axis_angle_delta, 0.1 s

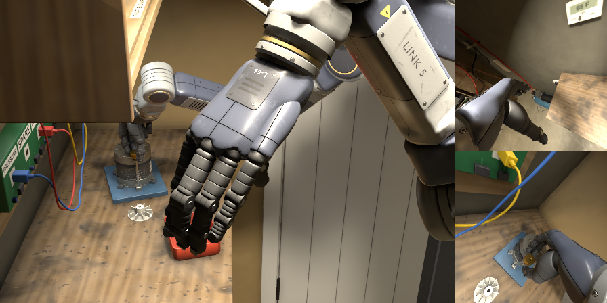R 453 -502 978, 0 0 -100, 7 -100 0, 29, tips 14 24 124, 23 69 125, 6 69 125, -9 40 66, -21 39 60. L 627 279 1352, 4 -9 -100, -93 -36 -1, 96, tips 15 12 123, 21 -106 124, 4 -106 125, -13 -107 122, -28 -104 102. Base. Camera 850 722 1678, -40 -78 -48, -89 46 0

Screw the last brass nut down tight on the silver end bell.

right position: -0.1 0.0 -0.1; rotation: 0.00 0.00 1.00 19.5; thumb: 0.0 0.0 0.0; index: 0.0 0.0 0.0; middle: 0.0 0.0 0.0; ring: 0.0 0.0 -0.1; little: 0.0 0.0 0.0
left position: 0.0 0.0 0.0
base: 0.0 0.0 0.0
